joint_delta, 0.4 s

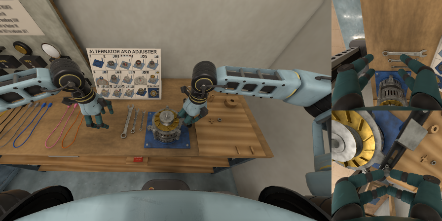R joints 93 42 -94 119 -88 88 -42, 383 -109 149, -3 -1 -100, 49 -87 0, 8, tips 19 -12 108, 19 13 109, -19 6 107, -19 -6 108. L joints 108 73 -108 128 -86 86 54, 379 259 164, 1 0 -100, 100 0 1, 55, tips 19 35 132, 19 -36 131, -19 -35 131, -19 35 131. Torso joints 740. Base. Head 0 54. Camera 126 1 578, 58 0 -81, 0 -100 0

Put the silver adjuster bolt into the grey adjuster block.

R512499481499502486500492t500504498i500494496m500496497r500504498 L502500501500502502500499t500501500i500500500m500500500r500500500 T499 B500500500 E500500
